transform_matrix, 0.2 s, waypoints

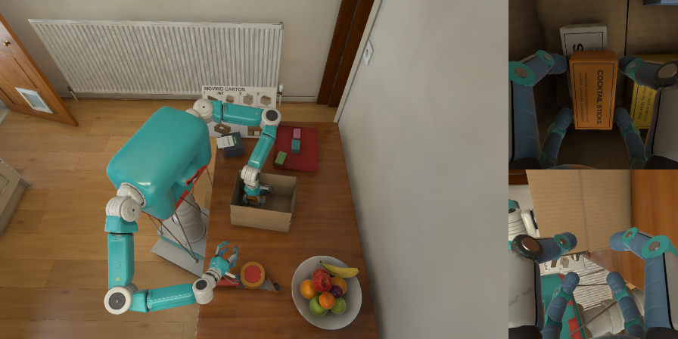R 425 -182 910, 1 94 -34, -70 -24 -67, 44, tips 0 -29 124, 29 0 123, 0 28 123, -29 0 124. L 385 134 814, 8 4 -100, 86 -51 5, 64, tips 0 39 123, 39 0 123, 0 -39 123, -39 0 123. Base. Camera 682 -514 2129, -23 50 -83, 90 44 1
right matrix: 0.710 -0.704 0.006 0.425 -0.243 -0.237 0.941 -0.182 -0.661 -0.670 -0.339 0.910; gripper: 0.044; thumb: 0.000 -0.029 0.124; index: 0.029 0.000 0.123; middle: 0.000 0.028 0.123; ring: -0.029 0.000 0.124
left matrix: 0.506 0.859 0.084 0.385 0.859 -0.510 0.036 0.134 0.074 0.054 -0.996 0.814; gripper: 0.064; thumb: 0.000 0.039 0.123; index: 0.039 0.000 0.123; middle: 0.000 -0.039 0.123; ring: -0.039 0.000 0.123
base: 0.000 0.000 0.000

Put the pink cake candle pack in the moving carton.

right matrix: 0.711 -0.703 0.007 0.425 -0.243 -0.237 0.941 -0.182 -0.660 -0.670 -0.339 0.910; thumb: 0.000 -0.029 0.123; middle: 0.000 0.029 0.124; ring: -0.029 0.000 0.123
left matrix: 0.506 0.858 0.088 0.386 0.859 -0.510 0.034 0.134 0.074 0.058 -0.996 0.881; gripper: 0.065; middle: 0.000 -0.040 0.123; ring: -0.040 0.000 0.123
